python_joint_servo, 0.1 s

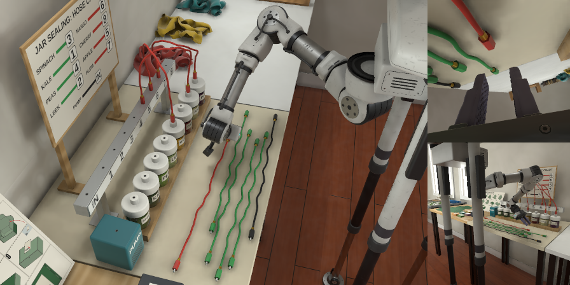R joints 43 103 -127 118 71 -102 -5, 631 -139 860, -1 -78 -62, 99 -10 11, 26. Torso joints 683. Base. Camera 382 1006 1896, 19 -70 -69, -97 -26 0
arm.servo_j([0.752, 1.796, -2.209, 2.068, 1.245, -1.784, -0.084])
arm.gripper.move(0.026)
torso.move(0.683)
base.move(0.000, 0.000, 0.000)

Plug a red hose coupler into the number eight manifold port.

arm.servo_j([0.704, 1.758, -2.262, 2.027, 1.230, -1.801, -0.153])
